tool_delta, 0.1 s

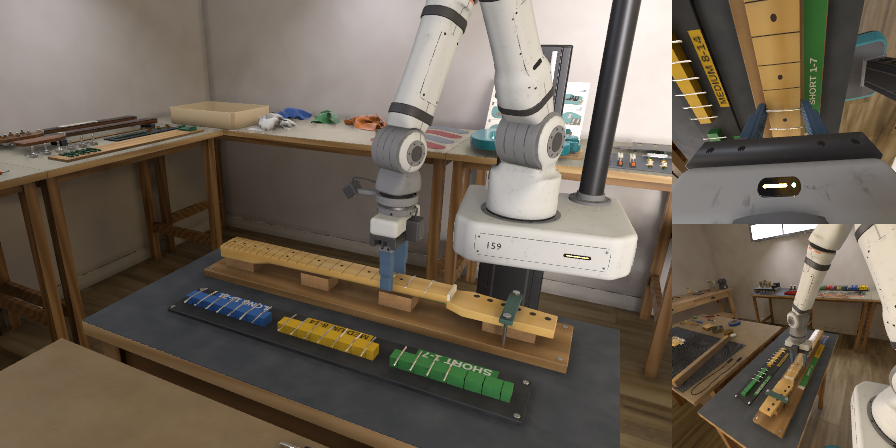R 101 390 786, 0 100 -1, 48 1 88, 50. Base. Camera 456, 0 35 94, 100 0 0

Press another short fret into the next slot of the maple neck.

R500499497500500500512 B500500500
